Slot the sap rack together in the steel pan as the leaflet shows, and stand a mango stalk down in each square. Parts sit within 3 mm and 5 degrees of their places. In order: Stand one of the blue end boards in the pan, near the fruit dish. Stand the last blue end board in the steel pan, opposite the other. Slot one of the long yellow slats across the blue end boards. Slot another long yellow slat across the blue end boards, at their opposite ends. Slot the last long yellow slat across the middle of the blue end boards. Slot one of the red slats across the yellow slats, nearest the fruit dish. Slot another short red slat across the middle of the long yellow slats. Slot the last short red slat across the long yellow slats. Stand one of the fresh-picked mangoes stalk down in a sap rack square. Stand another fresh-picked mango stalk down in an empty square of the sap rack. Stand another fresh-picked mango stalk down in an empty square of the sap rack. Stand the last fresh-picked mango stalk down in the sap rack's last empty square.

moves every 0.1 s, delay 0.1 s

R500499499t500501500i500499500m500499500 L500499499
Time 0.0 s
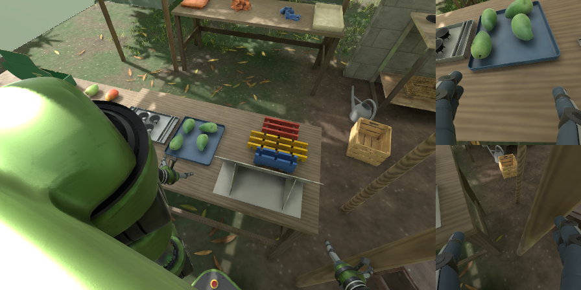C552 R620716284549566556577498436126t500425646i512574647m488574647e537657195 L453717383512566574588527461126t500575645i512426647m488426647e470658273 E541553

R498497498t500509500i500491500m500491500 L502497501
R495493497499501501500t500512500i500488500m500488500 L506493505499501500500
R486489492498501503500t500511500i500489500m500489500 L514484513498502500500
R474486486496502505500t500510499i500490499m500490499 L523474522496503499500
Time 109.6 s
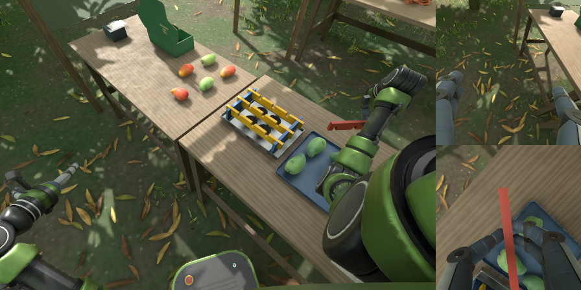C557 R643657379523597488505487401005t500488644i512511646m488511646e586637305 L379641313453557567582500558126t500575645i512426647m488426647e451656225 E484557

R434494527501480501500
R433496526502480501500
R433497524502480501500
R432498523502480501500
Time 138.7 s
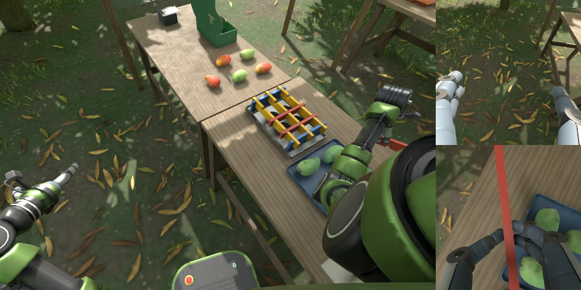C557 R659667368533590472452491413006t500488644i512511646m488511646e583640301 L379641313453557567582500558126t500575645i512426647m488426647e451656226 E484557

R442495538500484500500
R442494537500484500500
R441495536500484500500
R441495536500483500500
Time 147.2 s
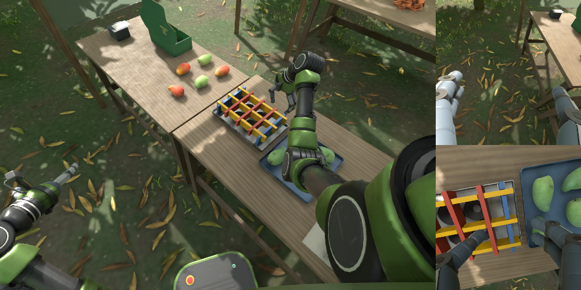C556 R570667410507600494562491422066t500458645i512541647m488541646e561634320 L379641313453557567582500558126t500575645i512426647m488426647e451656225 E484557

hold
hold
hold
hold
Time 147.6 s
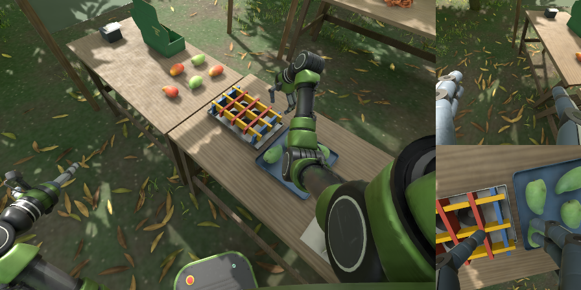C557 R570667410507600493563491423066t500458645i512541647m488541646e562634319 L379641313453557567582500558126t500575645i512426647m488426647e451656225 E484557

hold
R500502496499499501500
R501506492498498503500
R502514482496497507500
R504521471494495510500
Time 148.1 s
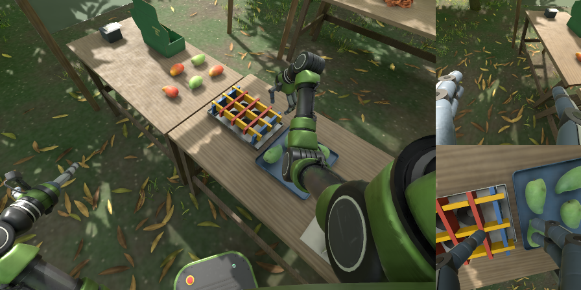C557 R570667410506600493563491423066t500458645i512541647m488541646e563634318 L379641313453557567582500558126t500575645i512426647m488426647e451656225 E484557

R505527460491494513500
R506529453490492515500
R507529450489492516500
R506529451489492517500
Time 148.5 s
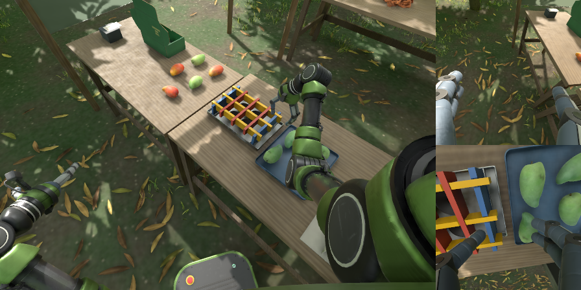C557 R571674400496599486568493427066t500458645i512541647m488541646e565638313 L379641313453557567582500558126t500575645i512426647m488426647e451656225 E484557

R505527456489493516500
R504526462491493514500
R503521472493495510500
R502516482496497506500
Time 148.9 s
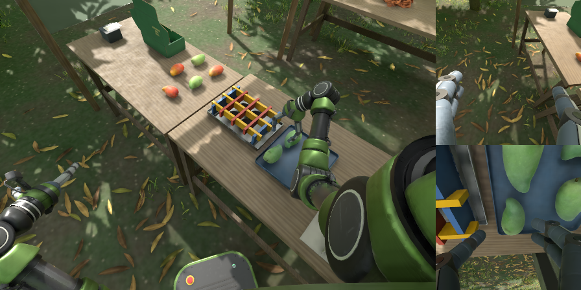C557 R573685383478593472576498435066t500458645i512541647m488541646e569641307 L379641313453557567582500558126t500575645i512426647m488426647e451656225 E484557

R501509491
R500504496499499501500
hold
hold
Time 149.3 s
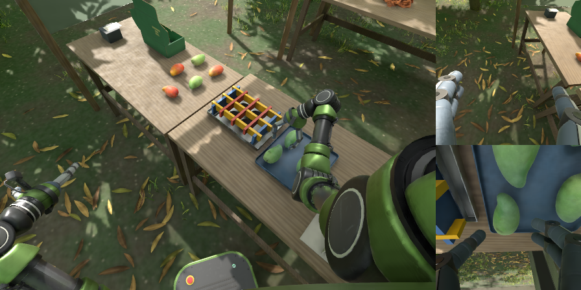C557 R573689379474591467578500437066t500458645i512541647m488541646e570642305 L379641313453557567582500558126t500575645i512426647m488426647e451656225 E484557

hold
R498503499
R497508498
R495515497500499500500
R495520497
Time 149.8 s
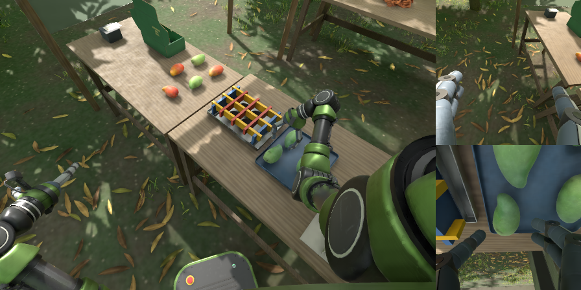C557 R573690379474591467578500438066t500458645i512541647m488541646e570642306 L379641313453557567582500558126t500575645i512426647m488426647e451656225 E484557

R496523498
R498524499
R499523499
R500522499
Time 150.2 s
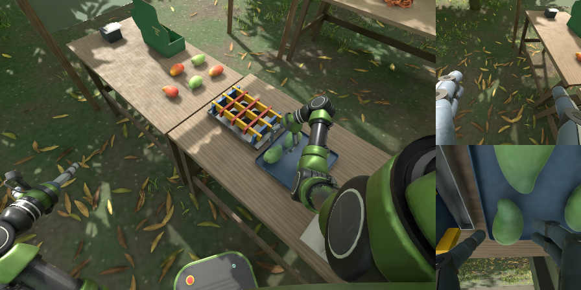C557 R571697378474591467579500438066t500458645i512541647m488541646e569642305 L379641313453557567582500558126t500575645i512426647m488426647e451656225 E484557

R500519499
R500516499
hold
hold
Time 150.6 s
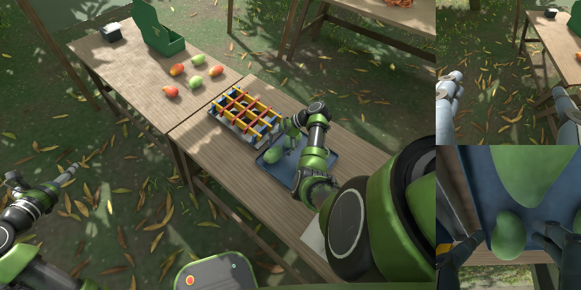C557 R571704378474591467579500438066t500458645i512541647m488541646e569642306 L379641313453557567582500558126t500575645i512426647m488426647e451656225 E484557

hold
R499500498
hold
hold
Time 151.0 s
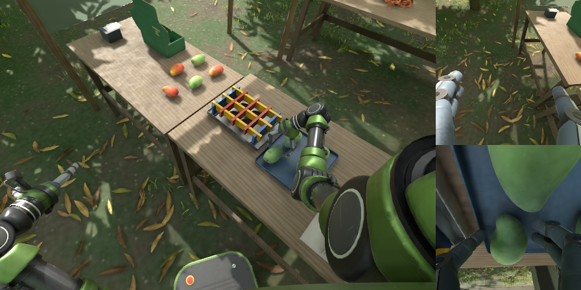C557 R571706378474591467579500438066t500458645i512541647m488541646e569642306 L379641313453557567582500558126t500575645i512426647m488426647e451656225 E484557

R500499499
hold
R501499500
hold
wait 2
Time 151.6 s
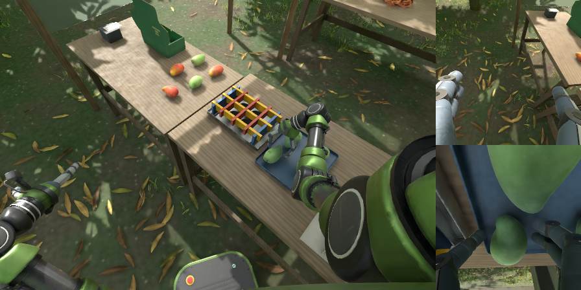C557 R572706378474591467579500438066t500458645i512541647m488541646e569642306 L379641313453557567582500558126t500575645i512426647m488426647e451656225 E484557

Rt500504500i500496500m500496500
Rt500505500i500495500m500495500
Rt500505500i500495500m500495500
Rt500505500i500495500m500495500
Rt500505500i500495500m500495500
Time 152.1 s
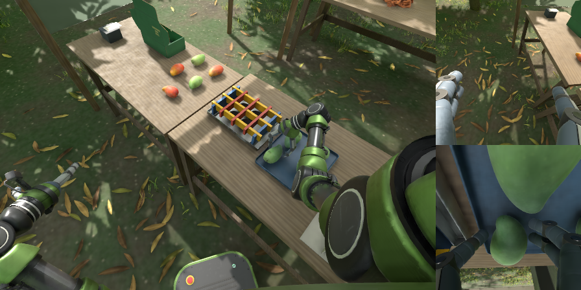C557 R572706378474591467579500438057t500462646i512537647m488537646e569642306 L379641313453557567582500558126t500575645i512426647m488426647e451656225 E484557

Rt500505500i500495500m500495500
Rt500505500i500495500m500495500
Rt500505500i500495500m500501500
Rt500502500i500495500m500501500
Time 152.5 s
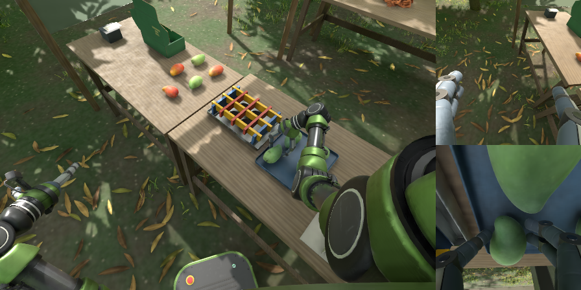C557 R572706378474591467579500438047t500468646i512531647m488532647e569642306 L379641313453557567582500558126t500575645i512426647m488426647e451656225 E484557

Rt500499500i500495500
Rt500499500i500495500
Ri500495500
Rt500511498i500494499m500493499
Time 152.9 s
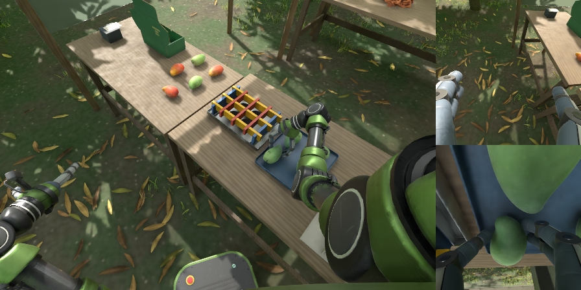C557 R572706378474591467579500438045t500468646i512527647m488534647e569642306 L379641313453557567582500558126t500575645i512426647m488426647e451656225 E484557

Rt500521494i500487496m500485497
Rt500528490i500481493m500479495
R499498499501498499500i500480492
R498497499503497497500t500526490i500478492m500478494
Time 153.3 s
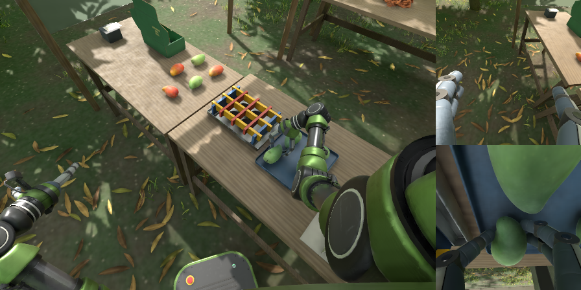C557 R572706378474591467579500438038t500472645i512525647m488532646e569642306 L379641313453557567582500558126t500575645i512426647m488426647e451656225 E484557

R496494500506493495500t500525491
R494492500510490492500
R493490500513487491500
R492489500515486490500
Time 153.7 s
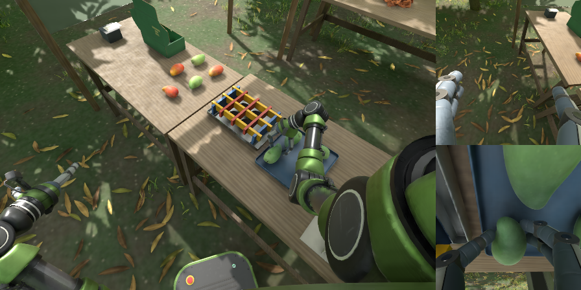C557 R571705379482594472584499445037t500473644i512524646m488531646e567643304 L379641313453557567582500558126t500575645i512426647m488426647e451656225 E484557

R491489499516485490500
R491489498516485490500
R491490497517485491500
R492489496517485491500
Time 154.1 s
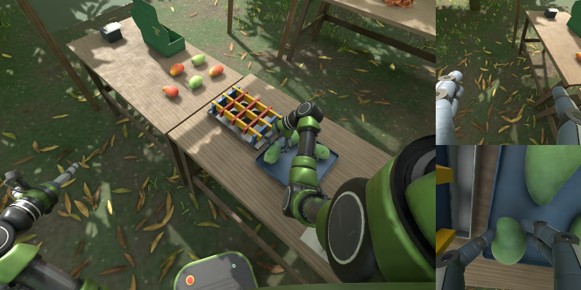C557 R568702379497599488592497460037t500473644i512524646m488531646e562648297 L379641313453557567582500558126t500575645i512426647m488426647e451656225 E484557

R492490496518485492500
R492490495518485493500
R492490494518485494500
R493489493518485495500
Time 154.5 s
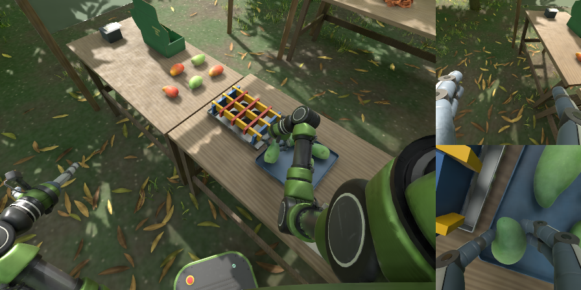C557 R566699379506600506596496474037t500473644i512524646m488531646e558652287 L379641313453557567582500558126t500575645i512426647m488426647e451656225 E484557

R493488492519485495500
R494488492519484496500
R494486491519484497500
R495482492519484498500
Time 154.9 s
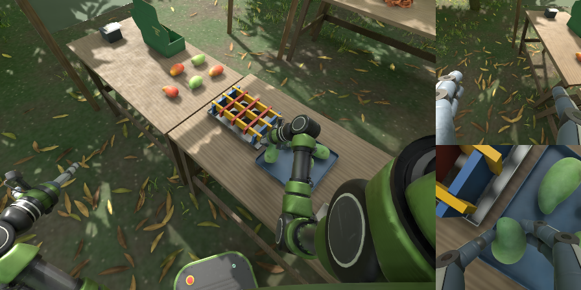C557 R564695377509594532599493492037t500473644i512524646m488531646e556655277 L379641313453557567582500558126t500575645i512426647m488426647e451656226 E484557

R495476493518484499500
R496470495518484499500
R495464499518484500500
R494459504518483501500
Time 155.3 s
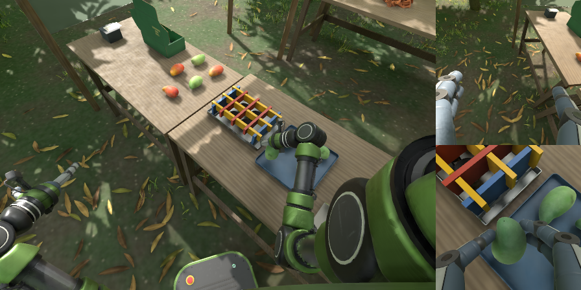C557 R562687376503585552599491509037t500473644i512524646m488531646e554656268 L379641314453557567582500558126t500575645i512426647m488426647e451656226 E484557

R492457513517482502500
R490457522516482502500
R487461533515481503500
R483466542515481504500
